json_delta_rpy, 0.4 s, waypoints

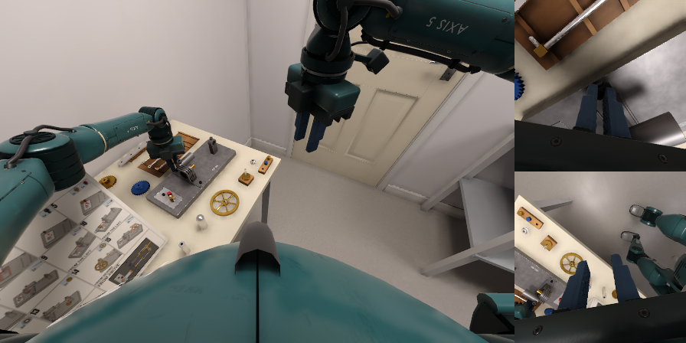R 395 -94 343, -1 1 -100, -88 -47 1, 28. L 587 304 41, -7 -3 -100, 26 -97 1, 9. Base. Head 0 50. Camera 107 0 592, 64 0 -77, 0 -100 0

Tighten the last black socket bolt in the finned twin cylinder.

{"right": {"position": {"x": -0.4, "y": 0.6, "z": 0.1}, "rotation": {"roll": 0.1, "pitch": -0.3, "yaw": 0.0}}, "left": {"position": {"x": -3.4, "y": 5.0, "z": 0.1}, "rotation": {"roll": 0.6, "pitch": 0.5, "yaw": 43.0}, "grip": 0.21}, "base": {"forward": 0.5, "left": -0.2, "turn_left": 0.0}, "head": {"pan": 0.8, "tilt": -0.3}}
